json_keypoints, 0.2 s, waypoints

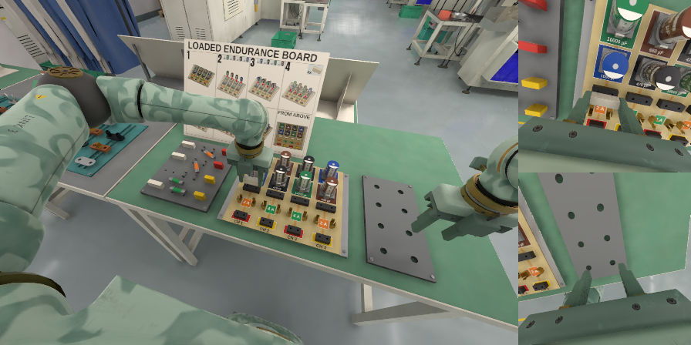R 418 -284 103, 0 0 -100, 0 -100 0, 49. L 468 147 56, 0 0 -100, -1 -100 0, 47. Base. Head 17 50. Camera 145 23 496, 62 19 -76, 29 -96 0
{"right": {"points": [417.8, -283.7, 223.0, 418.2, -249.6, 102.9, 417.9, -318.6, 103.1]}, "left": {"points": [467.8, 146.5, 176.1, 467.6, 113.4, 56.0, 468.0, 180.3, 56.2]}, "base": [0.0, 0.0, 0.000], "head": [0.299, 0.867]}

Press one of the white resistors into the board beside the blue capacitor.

{"right": {"points": [417.8, -283.4, 223.0, 418.2, -249.4, 102.9, 417.9, -318.4, 103.2]}, "left": {"points": [467.2, 146.1, 170.8, 466.6, 117.7, 50.8, 466.5, 174.7, 50.8]}, "base": [0.0, -0.2, 0.000]}
